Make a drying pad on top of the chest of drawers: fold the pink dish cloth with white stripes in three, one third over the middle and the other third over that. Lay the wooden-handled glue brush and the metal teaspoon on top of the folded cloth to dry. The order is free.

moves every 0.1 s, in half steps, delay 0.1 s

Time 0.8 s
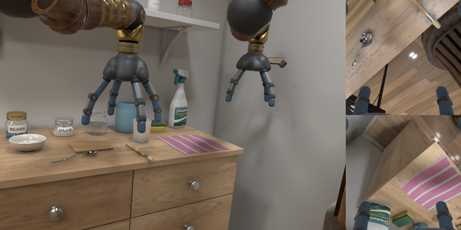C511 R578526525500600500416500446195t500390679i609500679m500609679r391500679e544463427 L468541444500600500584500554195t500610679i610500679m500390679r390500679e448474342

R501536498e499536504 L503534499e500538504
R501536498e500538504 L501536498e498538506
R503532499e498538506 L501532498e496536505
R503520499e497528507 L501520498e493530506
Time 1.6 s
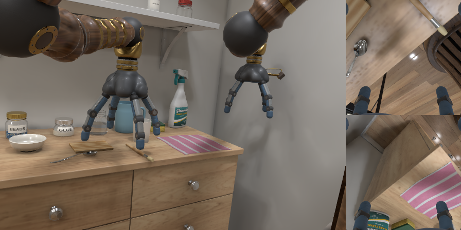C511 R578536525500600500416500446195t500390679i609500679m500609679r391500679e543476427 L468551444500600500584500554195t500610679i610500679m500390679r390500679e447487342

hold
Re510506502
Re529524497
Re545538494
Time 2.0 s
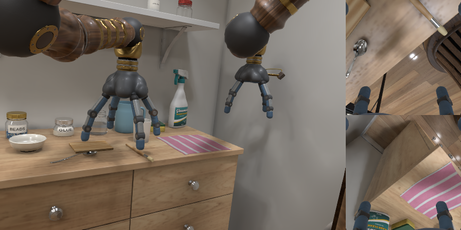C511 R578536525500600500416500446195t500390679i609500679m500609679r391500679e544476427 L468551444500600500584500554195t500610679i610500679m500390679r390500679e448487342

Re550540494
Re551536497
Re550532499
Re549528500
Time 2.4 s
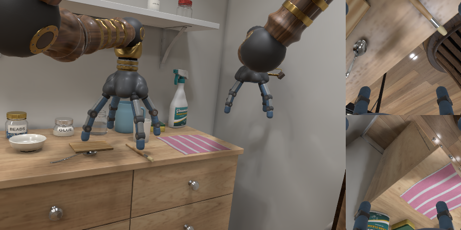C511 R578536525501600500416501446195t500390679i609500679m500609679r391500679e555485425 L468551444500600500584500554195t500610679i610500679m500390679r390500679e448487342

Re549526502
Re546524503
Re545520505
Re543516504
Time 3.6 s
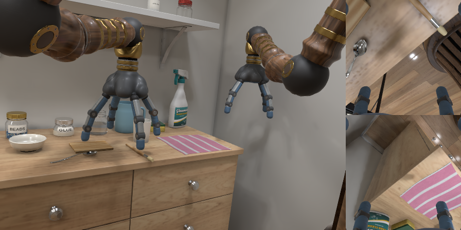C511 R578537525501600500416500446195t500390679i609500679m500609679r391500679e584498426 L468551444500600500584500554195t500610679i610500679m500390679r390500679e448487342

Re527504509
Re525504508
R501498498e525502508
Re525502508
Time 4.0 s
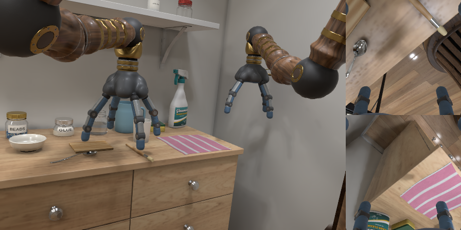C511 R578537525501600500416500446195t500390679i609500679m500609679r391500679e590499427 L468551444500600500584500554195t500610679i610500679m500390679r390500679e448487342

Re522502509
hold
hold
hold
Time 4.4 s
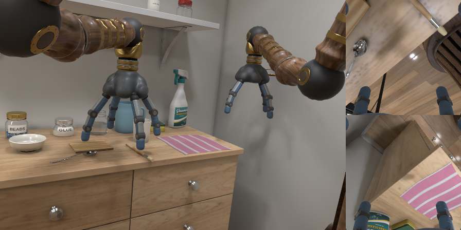C511 R578537525500600500416500446195t500390679i609500679m500609679r391500679e595500428 L468551444500600500584500554195t500610679i610500679m500390679r390500679e447487342

Li501500500r499500500
Li508500497r492500497
Li521500490r479500490
Li524500487r476500487
Li522500486r478500486
Li516500489r484500489
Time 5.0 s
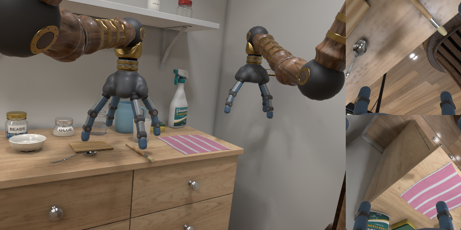C511 R578537525500600500416500446195t500390679i609500679m500609679r391500679e595500428 L468551444500600500584500554195t500610679i627500671m500390679r373500671e447487342

Li511500492r489500492
Li508500494r492500494
hold
Ri501500500r499500500
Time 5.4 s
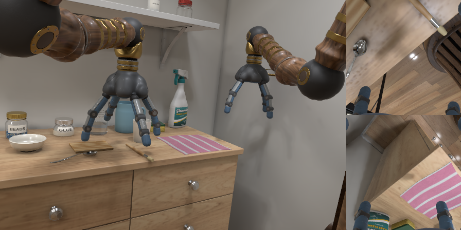C511 R578537525500600500416500446195t500390679i609500679m500609679r391500679e595500428 L468551444500600500584500554195t500610679i645500658m500390679r355500658e447487342

Ri508500497r492500497
Ri521500490r479500490
Ri524500487r476500487
Ri522500487r478500487
Ri516500489r484500489
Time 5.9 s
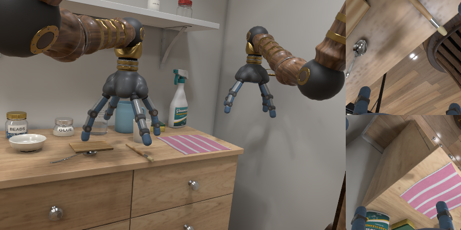C511 R578537525500600500416500446195t500390679i627500671m500609679r373500671e595500428 L468551444500600500584500554195t500610679i646500657m500390679r354500657e447487342

Ri512500491r488500491
Ri508500493r492500493
hold
Rt500504500i502500498m500496500r498500498 L503498499500502500500t500496500m500504500
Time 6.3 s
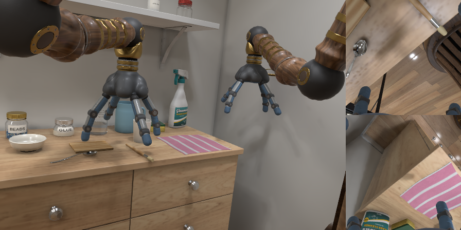C511 R578537525500600500416500446195t500390679i644500659m500609679r356500659e595500428 L468551444500600500584500554195t500610679i646500657m500390679r354500657e447487342

R500500496t500509500m500491500 L508496501500506500500t500490500m500510500
R499502493500502500500t500512500m500488500 L515494506500512500500t500488500m500512500
R497504490500506500500t500510500m500489500 L525492512502524501500t500490500m500511500
R494506487502508501500t500507500m500489500 L533490515502532501500t500493500m500511500
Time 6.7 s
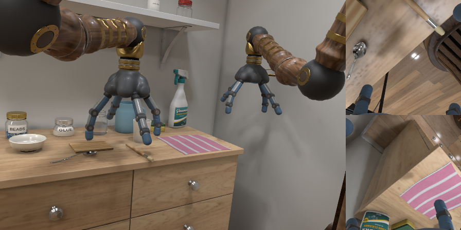C511 R578537525500600500415500447182t500399679i646500657m500601679r354500657e595500427 L470550445500600500587500549181t500600679i646500657m500400679r354500657e447486343

R491508484502508501500t500505500m500489500 L538488517500536500500t500495500m500511500e484478539
R488510480500510500500t500505500m500489500 L539486520500538500500t500495500m500511500e482474545
R486512477500512500500t500506500m500489500 L539486522500538500500t500494500m500511500
R484514474500514500500t500507500m500489500 L539486522500538500500t500493500m500511500
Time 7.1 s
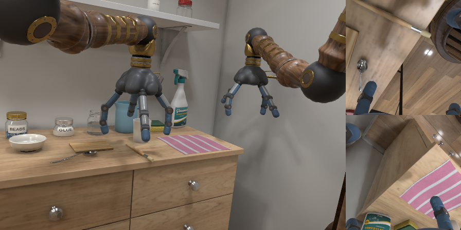C511 R575539521500600500411500454157t500409679i646500657m500586679r354500657e596501423 L479548450499600500598501520157t500591679i646500657m500414679r354500657e443481353

R483516472499516502500t500508500m500489500 L539486520501538498500t500492500m500511500
R482516469499518502500t500508500m500489500 L539486520501538498500t500492500m500512500e492476542
R482518469500518500500t500508500m500489500 L542488519500540500500t500492500m500512500e492474546
R480518468500518500500t500508500m500488500 L539486520500538500500t500492500m500512500e497476546
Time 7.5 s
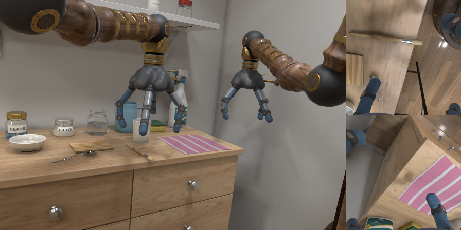C511 R572543516500600500407500464137t500417679i646500657m500574679r354500657e597503418 L486545455500600500600500494137t500583679i646500657m500426679r354500657e442477360

R480518468500518500500t500508500m500488500 L539486520501538498500t500492500m500512500e500478543
R482516469500516500500t500508500m500488500 L538488519501538498500t500492500m500512500e500476543
R480516470499516502500t500509500m500488500 L538490519500538500500t500491500m500512500
R482518469499518502500t500511500m500487500 L539492520500538500500t500489500m500513500
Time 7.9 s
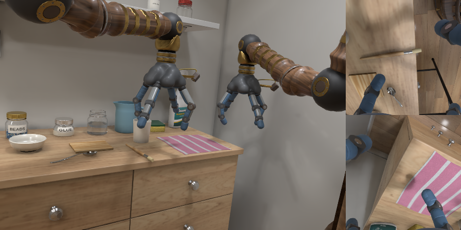C511 R567547509500600501403500477114t500427679i646500657m500560679r354500657e599504413 L495543459500600500593500464113t500573679i646500657m500440679r354500657e442472370

R482518469500518500500t500512499m500487497 L538496519503538499500t500488500m500513497
R481518471500516500500t500512499m500487492 L536500519503538499500t500488500m500513492
R481520473500516500500t500512500m500488489 L536504517500538500500t500487500m500512489e512478541
R481524473499518502500t500511500m500489486 L536508519500538500500t500487500m500512487e513476542
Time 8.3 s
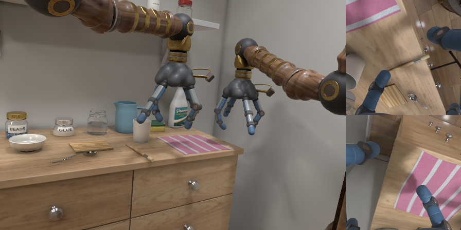C511 R563551503500600500400500491084t500441679i646500657m500545676r354500657e601505408 L503542464500600500578500438083t500559679i646500657m500456676r354500657e444468379

R484528476499518502500t500511498m500488491 L534516518500538500500t500487494m500511491e516484536
R487528480500516500500t500512492m500494495 L532524517501538498500t500487489m500508495e517488533
R487528484500514500500t500511490m500496499 L531532514501538498500t500489487m500502498
R490528487500514500500t500510489m500497500 L527542513500538500500t500489489m500503499
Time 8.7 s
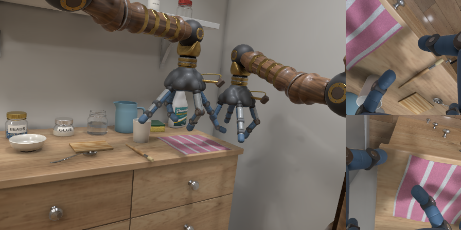C511 R559558498500600500400500505056t500456676i646500657m500531663r354500657e603506405 L511546469500600500556500417052t500542674i646500657m500470664r354500657e447464388

R493526491500512500500t500512491m500497500 L525554512502538501500t500491496m500502499
R494522493500508500500t500508497i499500501m500495497r501500501 L522560511503534499500t500495501i497500502m500511494r503500502
R496516494500506500500t500496503i500500501m500499500r500500501 L515556506501526498500t500505503i499500500m500501500r501500500e525506514
R497512497502506501500t500497499 L510546502501520498500t500502497i501500499r499500499e519504512
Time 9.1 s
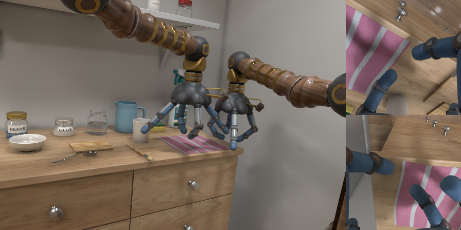C511 R557564496500600500401500514038t500470664i646500657m500528663r354500657e603506403 L516558472499600500530500405037t500530665i645500658m500474662r355500658e454464393

R497506497t500500497m500501501 L506530500502512501500t500499496i502500498r498500498e512504507
R497502497t500505496 L503518497502506501500t500496497
L501506498
Ri501500499m500499499r499500499 Lt500498499m500502499
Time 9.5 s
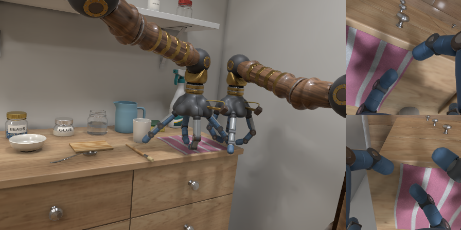C511 R557566496500600500401500517039t500468663i645500659m500527663r355500659e604507403 L518566473499600500520500402038t500531663i646500658m500473662r354500658e457465395

Rt500502500m500501500 Lt500492495i496500503m500511493r503500503
Rt500502500 Lt500498500i501500500m500499500r499500500
Ri502500498m500501500r498500498 Lm500497502
hold
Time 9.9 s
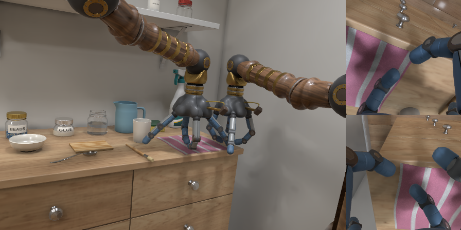C511 R557566496500600501401500517037t500471663i644500659m500528663r356500659e604507403 L518566473500600500520500402027t500525660i644500659m500479659r355500659e457465394

R501496496 L500498496m500497502
Ri503500497
R500498496r497500497
hold
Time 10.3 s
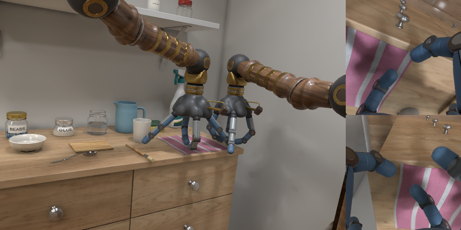C511 R557566496500600501401500517036t500472663i644500660m500528662r356500660e604507403 L518566473500600500520500402035t500527663i646500657m500473663r354500657e456465394

hold
hold
R499502497 L499502497500502500500
R499506497 L499506497
R497508497 L500508496
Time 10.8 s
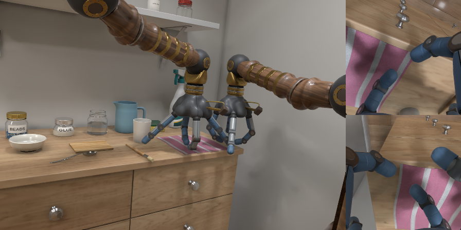C511 R557566496500600501401500517036t500472663i644500660m500528662r356500660e604507403 L518566473500600500519500402035t500527663i646500657m500473663r354500657e456465394

R497508497499500502500 L498508495
R497508497 L497508497
R499510497 L499508497501502498500
R499510497 L501510498
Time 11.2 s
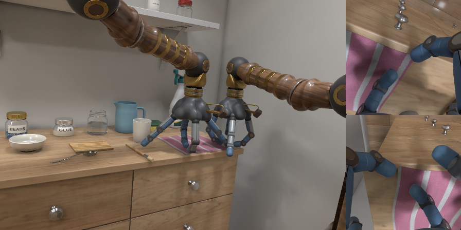C511 R556569495499600500401499517036t500472663i644500660m500528662r356500660e604507402 L518569472500600500519500402035t500527663i646500657m500473663r354500657e457466394

R499510497 L499510497500500500500
R501508498 L499508497
R501508498 L501508498
R501510498 L501510498
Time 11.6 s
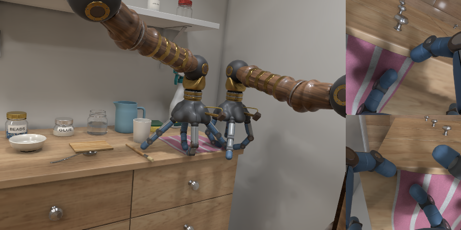C511 R556571495499600500401499517036t500472663i644500660m500528662r356500660e604507402 L518571472500600500518500402035t500527663i646500657m500473663r354500657e458467393

R500510496 L501510498
R499498497m500500501 L499498497
R501496498t500499502m500500502 L499496497
Lm500498502
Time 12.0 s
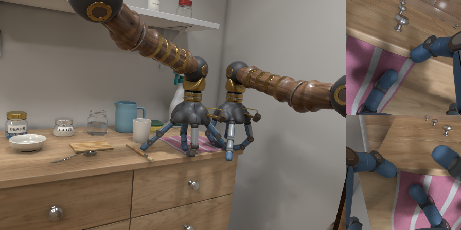C511 R556571495499600500401499517035t500473662i644500660m500528662r356500660e604507402 L518571472500600500518500402035t500528662i646500657m500473662r354500657e458467393

hold
Rm500501501 L501498496
hold
R500502496 L501502498
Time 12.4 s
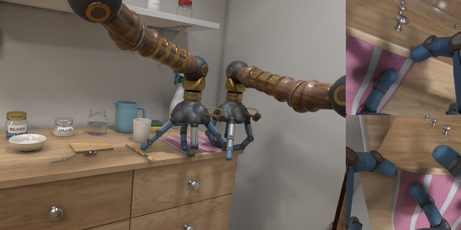C511 R556571495499600500401499517035t500472663i644500660m500527663r356500660e604507402 L518571472500600500518500402035t500528663i646500657m500473663r354500657e458467393

R500506496499498497500 L501504496500498500500
Rt500505500i502500498m500495500r498500498 L503506499t500495500m500504501
R497506497m500496501 L502506501
R494506498t500505500m500496501 L499504502m501504501
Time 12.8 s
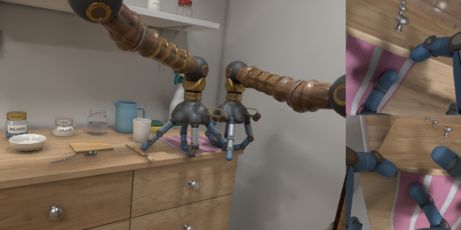C511 R556571495500600500401500516033t500473663i644500660m500526662r357500660e604506403 L518572473500600500519500402033t500527662i646500657m499474662r354500657e458468393

R494506500t500504500m500496501 L499504504t500496501m500504501
R494504500t500504501 L499504504t500496501m500504501
R494504498m500497502 L499504504t500496501m500503501
R494504498t500503501m500497502 L499504504t500496501m500503502
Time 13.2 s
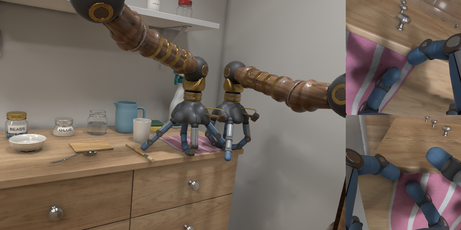C511 R555572495500600500401500516020t500480662i643500661m500519661r357500661e603506403 L518572474500600500519500402020t500520662i646500657m500480662r354500657e459467394

R494504500t500504501m500497502 L499504504t500496501m500503502
R494504500m500497502 L499504504t500496501m500503502
R494504498t500504501m500497502 L499504504t500496501m500503501
R496504499t500504501m500497502 L499504504t500496501m500503501
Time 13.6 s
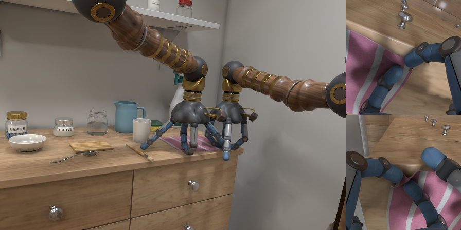C511 R553572496500600500401500516009t500485662i643500661m500514661r357500661e602506404 L517572475500600500519500402009t500514662i646500657m500486662r354500657e460467395

Rt500504501m500497502 Lt500496501m500503502
Rt500504501m500497501 Lt500496501m500503502
Rt500504501m500500501 Lt500496501m500503502
R503500497t500502501m500502501 L499500497t500496500m500499501
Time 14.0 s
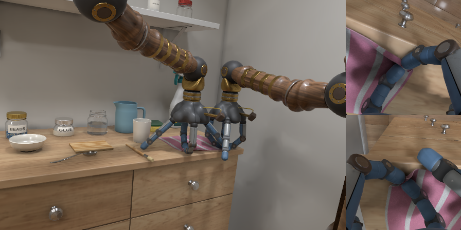C511 R553572496500600500401500516001t500490662i643500661m500510662r357500661e602506404 L517572476500600500519500402000t500509663i646500657m500490662r354500657e460467395

R503490497t500504496i502500498m500492495r498500498 L499490497t500495496i498500502m500507495r502500502
R503478497t500509491i498500501m500483487r501500501 L500478496t500489491i495500505m500517487r505500505
R503470497t500514487i495500504m500476480r505500504 L500470496t500485486i492500507m500524479r508500507
R508470497i493500506r508500506 L505470493i492500507r508500507e491486505
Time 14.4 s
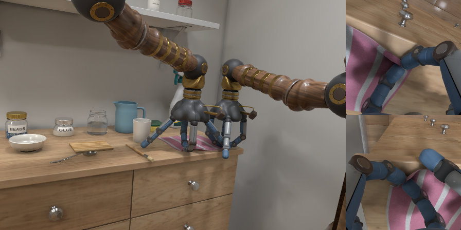C511 R553568496500600500401500516000t500491662i639500663m500510662r359500662e602506404 L517568475500600500519500402000t500508663i644500660m500489663r356500660e458466395

R517474496i494500504r508500506 L514474491i492500506r508500506
R530480495i496500503r508500506 L526480489i491500507r509500507
R543488496i496500502r508500505 L540488486i493500505r507500505
R546494497i494500503r506500504 L545494486
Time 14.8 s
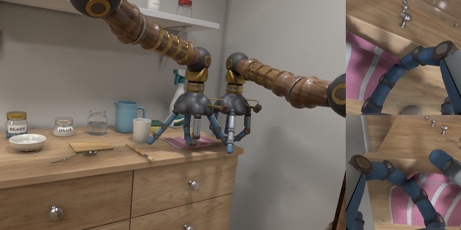C511 R557564495500600500401500516000t500491662i632500669m500510662r367500668e604506403 L520564474500600500519500402000t500508663i633500669m500490662r367500669e458465395

R540496497i496500502r503500502 L538496487i499500501
R526496495i493500504r504500502 L523496490i499500501r501500501
R510496497i492500504r503500501 Lr502500501
Rr502500501 Lr502500501
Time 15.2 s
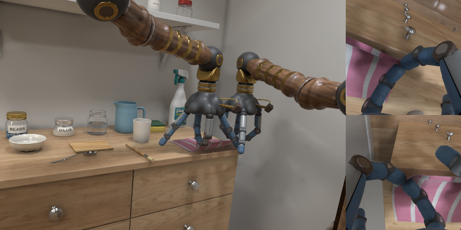C511 R566563495500600500401500516000t500491662i625500673m500510662r374500673e607507400 L529563472500600500519500402000t500508663i630500671m500490662r370500670e461466397

Ri495500502r504500502 Lr501500500
Ri495500502r505500502 Lr496500498
Rr504500502
R501496503t500512490m500481485r504500502 L498496499t500488489m500520484
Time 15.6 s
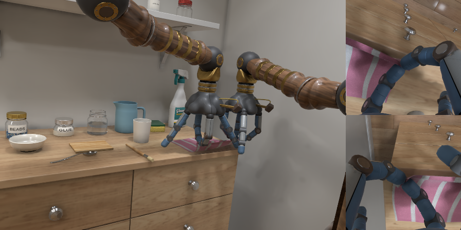C511 R565563495500600499401500516000t500491662i617500676m500510662r380500675e607507400 L528563472500600500519500402000t500508663i629500671m500490662r375500673e461466397

R497492512502500501500t500510492m500483487r504500502 L495492507500498500500t500489491m500518487
R492490525t500509493m500485489r503500501 L491490518502494501500t500490492m500516488r501500501
R489490539t500508493m500486490 L484490530502490501500t500491493m500515490r502500501e506486517
R485498543t500508494m500487491r502500500 L479498537500490500500t500492493m500514490e509486521
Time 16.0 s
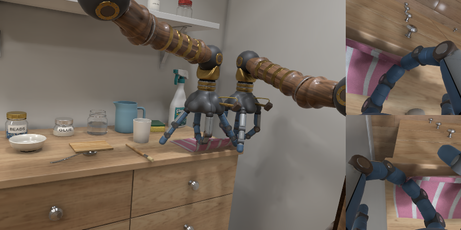C511 R564561499500600500401500516000t500491662i616500677m500510662r383500677e603506405 L527562475500600500522500402000t500508663i629500671m500490663r372500671e462464399

R479514541t500507494m500488491 L474512537500490500500m500513491e515494517
R478522532t500507495m500489492 L475522529500490500500t500493494r502500501
R484520524 L481520520500492500500m500512492r503500502
R491514512t500506495 L487516510502494501500r503500502
